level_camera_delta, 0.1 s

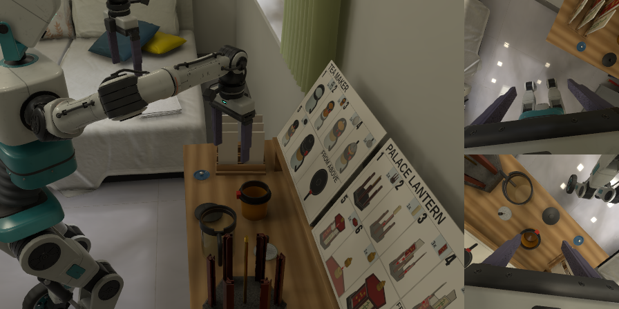R -2 694 1056, -1 100 -1, -66 0 75, 101. L -333 585 1368, 0 100 0, 65 0 -76, 128. Base. Camera 926, 0 56 83, 100 0 0

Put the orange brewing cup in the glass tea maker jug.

R536535501500500499500 L500500500500500500500 B500500500
